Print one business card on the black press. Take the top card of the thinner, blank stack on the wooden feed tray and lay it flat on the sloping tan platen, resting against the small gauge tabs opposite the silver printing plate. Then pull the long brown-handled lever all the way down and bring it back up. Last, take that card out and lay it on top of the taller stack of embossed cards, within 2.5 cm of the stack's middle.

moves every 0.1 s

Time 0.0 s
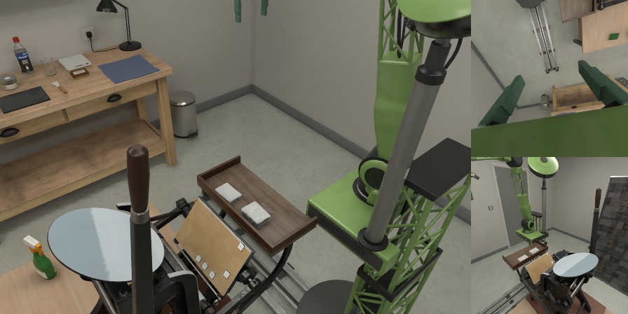C538 R515608578500600500421500439104e603529505

hold
B495500500
B485500500
B475500500
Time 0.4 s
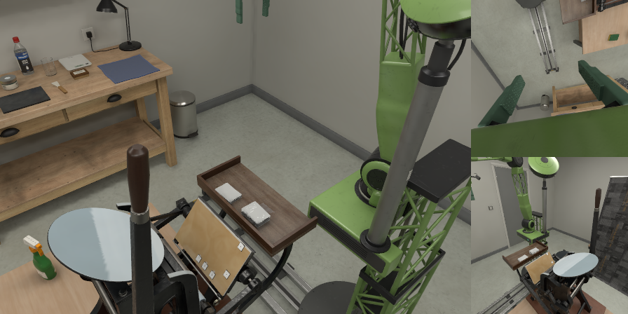C538 R517608576500600500421500439104e605530503

B473500500
B482500500
B493500500
B495500502
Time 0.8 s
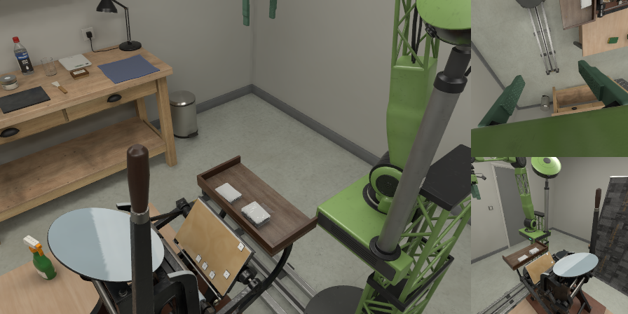C538 R522608570500600500421500439104e610529496

B489500505
B481500508
B474500510
B469501512
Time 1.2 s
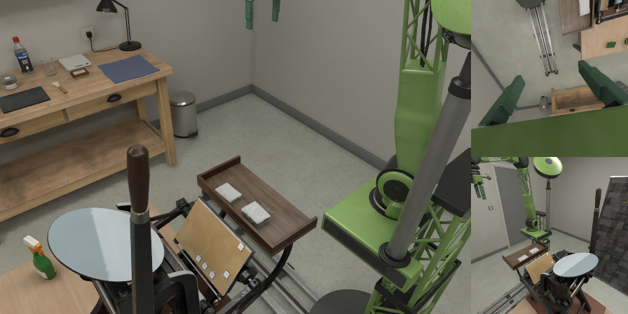C538 R524608560500600500422500437104e614529490

B463501514
B458501516
B452502518
B448503520
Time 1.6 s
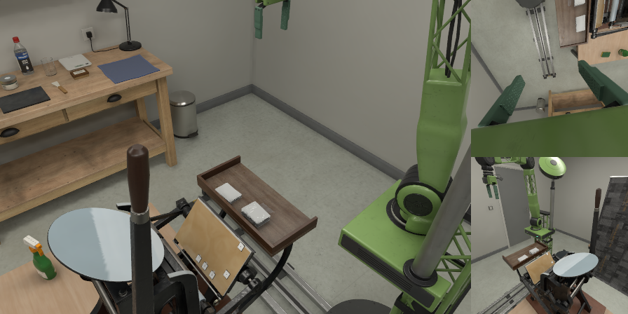C538 R531608539500600500426500433104e623529475

B444504522
B440505523
B437507524
B434508525
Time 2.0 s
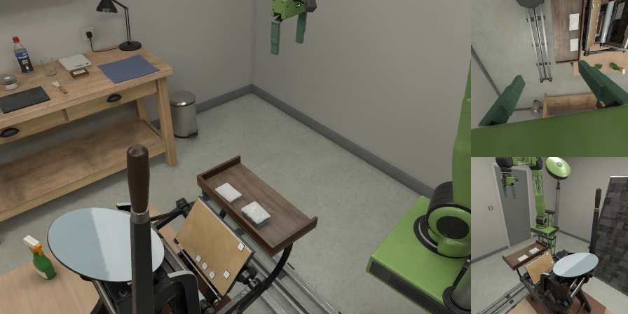C538 R540608509500600500430500428104e636529452

B432509526
B430511527
B429513527
B429514528
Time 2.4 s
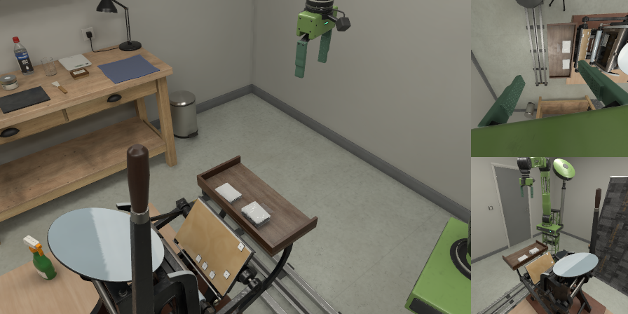C538 R552608474500600500436500423104e653529425

B429516528
B430517527
B431518527
B433519526
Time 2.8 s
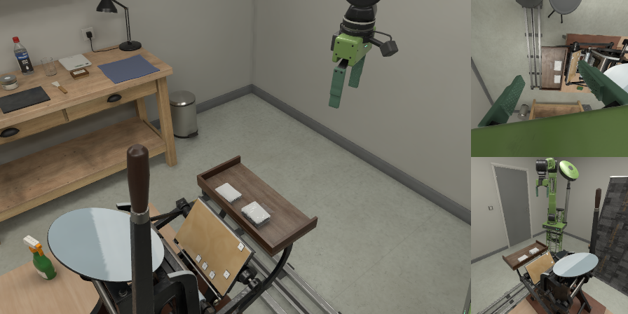C538 R566608438500600500443500418104e670529398

B436520525
B439520525
B442520524
B446520522
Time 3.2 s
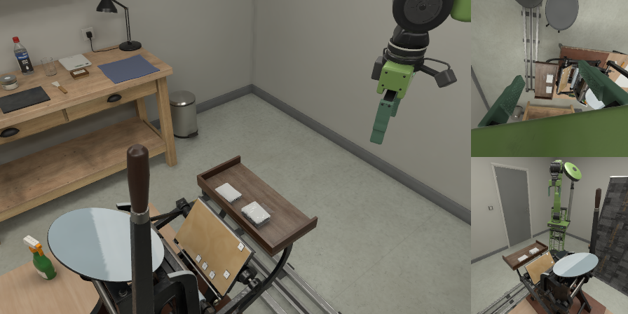C538 R578608406500600500449500414104e685529373

B451520520
B456518518
B460517516
B465516515
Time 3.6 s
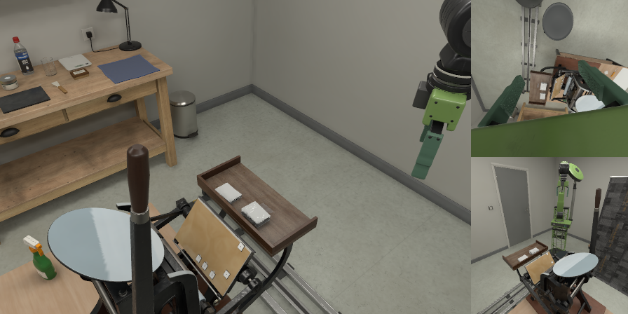C538 R588608382500600500454500411104e697529354

B471513513
B476511511
B482509508
B487506505
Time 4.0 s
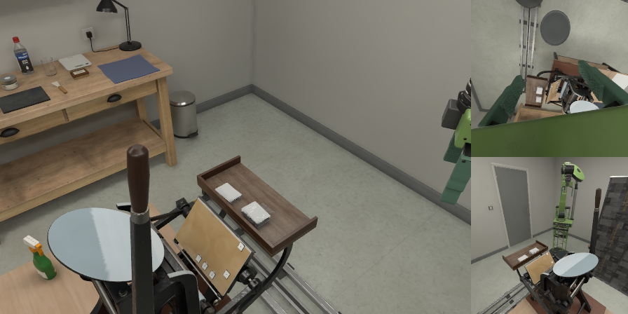C538 R593608368500600500456500410104e704529343

B492504503
hold
hold
hold
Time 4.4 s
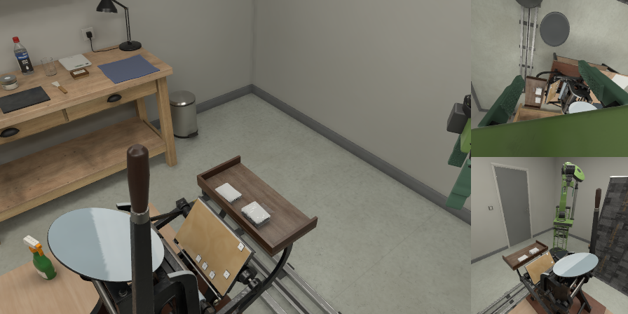C538 R593608367500600500457500410104e705529341

hold
hold
hold
hold
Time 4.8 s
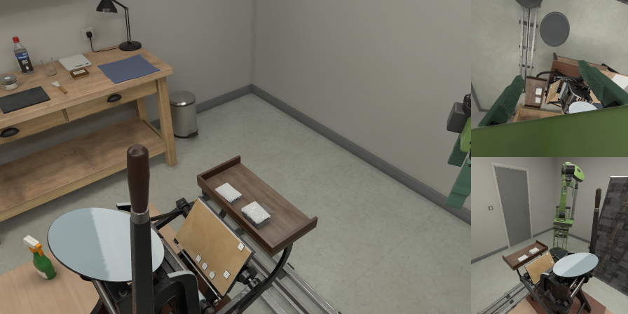C538 R594608367500600500457500410104e705529341

R495501502499499500460
R489503505499497500460
R478508511498495501460
R469511515497493501466
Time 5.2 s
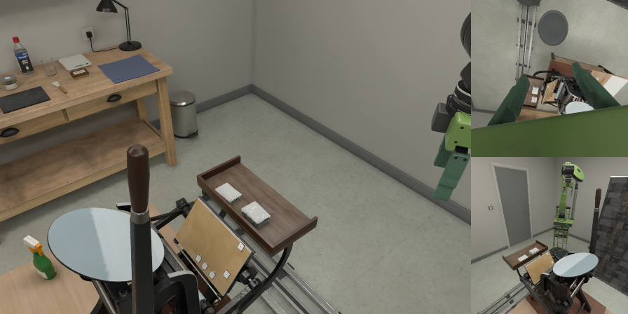C538 R587610370499600498462497408074e700530343

R462514521496491502500
R457517524495490503500
R456518526495490503500
R457520528495490503500
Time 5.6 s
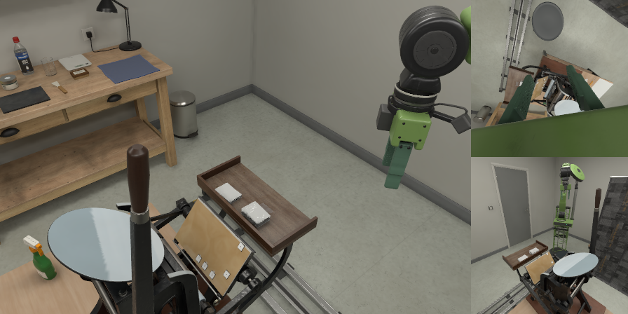C538 R569617380497599490476490404060e682536350

R458522529496490504500
R460522530496490505500
R462522530496490505500
R463524532497491505500
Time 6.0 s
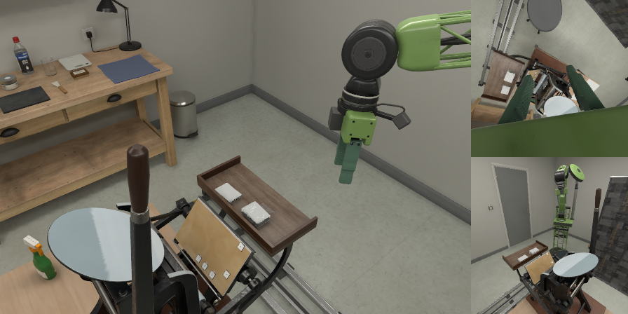C538 R552626393493598483491483402060e665543361

R464526533497491505500
R465526534497491505500
R467527535497491506500
R469528535497491506500
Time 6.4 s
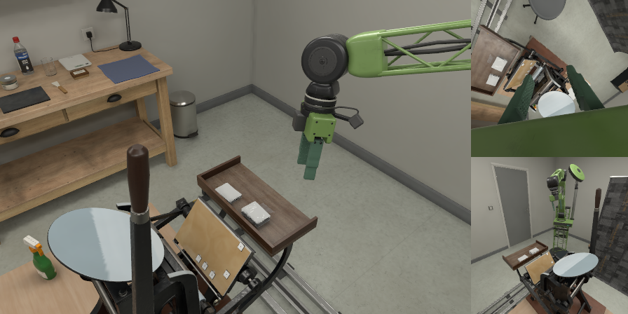C538 R538638408488597477506478403060e650554373

R471528535498491506500
R471530536498492506500
R473530536498492507500
R475531537498492507500
